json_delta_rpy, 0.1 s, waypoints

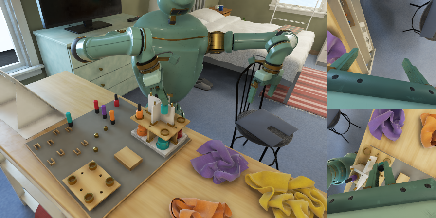R 593 -77 242, 4 40 -91, 99 -12 -1, 13. L 477 344 174, 0 0 -100, -38 92 0, 110. Camera 1190 -161 634, -81 11 -58, 10 99 5

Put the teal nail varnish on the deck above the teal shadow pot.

{"right": {"position": {"x": 11.4, "y": 4.5, "z": -45.4}, "rotation": {"roll": 0.1, "pitch": -0.4, "yaw": -0.7}, "grip": 0.00}, "left": {"position": {"x": -0.4, "y": 0.3, "z": 0.2}, "rotation": {"roll": 0.0, "pitch": 0.0, "yaw": -0.2}}}
